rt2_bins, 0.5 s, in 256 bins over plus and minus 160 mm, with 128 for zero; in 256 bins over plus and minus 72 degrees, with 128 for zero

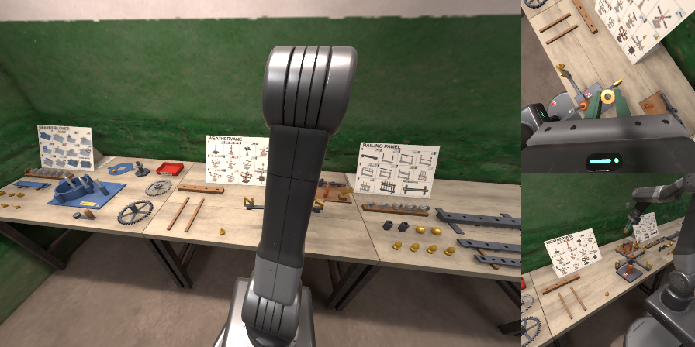R 540 -39 345, 20 42 -89, 90 -44 0, 22. Base. Head 7 38. Camera -83 10 736, 79 10 -61, 12 -99 0

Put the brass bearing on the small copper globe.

0 55 123 111 128 128 127 255 128 128 128 128 128
